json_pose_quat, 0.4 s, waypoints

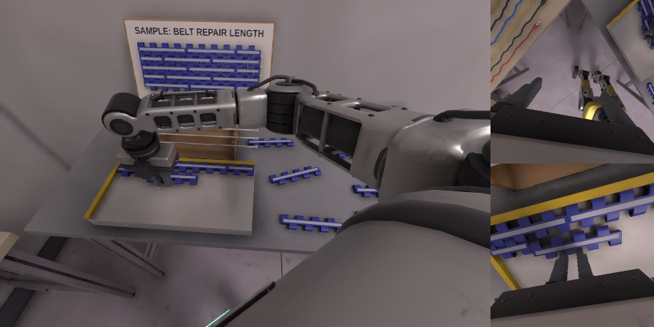R 464 -14 52, 0 0 -100, -58 -81 0, 17. L 270 299 371, 0 0 -100, 0 -100 0, 110. Base. Head -32 51. Camera 105 -40 483, 54 -33 -78, -53 -85 0
{"right": {"position": [0.464, -0.014, 0.052], "rotation": [0.001, -0.952, 0.307, -0.001], "gripper": 0.017}, "left": {"position": [0.270, 0.299, 0.371], "rotation": [0.000, -1.000, 0.000, 0.000], "gripper": 0.110}, "base": [0.000, 0.000, 0.000], "head": [-0.554, 0.889]}

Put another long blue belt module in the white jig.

{"right": {"position": [0.466, -0.014, 0.050], "rotation": [0.002, -0.951, 0.311, 0.003], "gripper": 0.000}, "left": {"position": [0.270, 0.300, 0.371]}, "head": [-0.552, 0.889]}
